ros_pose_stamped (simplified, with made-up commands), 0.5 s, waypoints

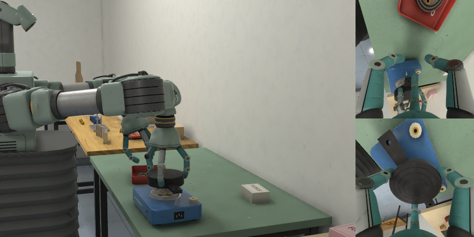R 466 -172 108, 0 0 -100, 55 -84 0, 100, tips 0 -56 147, 51 30 146, -51 29 147. L 453 26 124, 31 -14 -94, 73 67 14, 50, tips 0 33 146, 29 -17 147, -29 -17 147. Base. Camera 114 -1424 489, 29 94 -16, 96 -30 0
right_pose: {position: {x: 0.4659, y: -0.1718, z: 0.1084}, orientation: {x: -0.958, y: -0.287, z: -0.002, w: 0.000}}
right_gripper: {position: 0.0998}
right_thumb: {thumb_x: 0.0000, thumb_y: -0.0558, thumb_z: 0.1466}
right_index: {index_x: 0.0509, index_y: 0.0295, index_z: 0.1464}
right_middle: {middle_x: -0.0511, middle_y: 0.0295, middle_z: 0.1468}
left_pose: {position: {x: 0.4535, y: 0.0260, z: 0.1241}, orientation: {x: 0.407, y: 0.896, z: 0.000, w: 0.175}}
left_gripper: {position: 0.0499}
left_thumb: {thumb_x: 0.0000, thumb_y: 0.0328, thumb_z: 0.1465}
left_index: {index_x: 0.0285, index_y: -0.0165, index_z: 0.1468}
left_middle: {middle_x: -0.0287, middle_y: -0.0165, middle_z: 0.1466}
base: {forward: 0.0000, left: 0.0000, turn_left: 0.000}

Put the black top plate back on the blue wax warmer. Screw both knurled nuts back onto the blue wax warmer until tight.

right_pose: {position: {x: 0.4643, y: -0.1699, z: 0.0987}, orientation: {x: -0.958, y: -0.287, z: -0.002, w: 0.001}}
right_gripper: {position: 0.0850}
right_thumb: {thumb_x: 0.0010, thumb_y: -0.0279, thumb_z: 0.1426}
right_index: {index_x: 0.0117, index_y: 0.0078, index_z: 0.1365}
right_middle: {middle_x: -0.0125, middle_y: 0.0110, middle_z: 0.1388}
left_pose: {position: {x: 0.4533, y: 0.0261, z: 0.1242}, orientation: {x: 0.407, y: 0.896, z: 0.001, w: 0.175}}
left_gripper: {position: 0.0496}
left_thumb: {thumb_x: 0.0000, thumb_y: 0.0329, thumb_z: 0.1465}
left_index: {index_x: 0.0279, index_y: -0.0165, index_z: 0.1467}
left_middle: {middle_x: -0.0280, middle_y: -0.0162, middle_z: 0.1465}
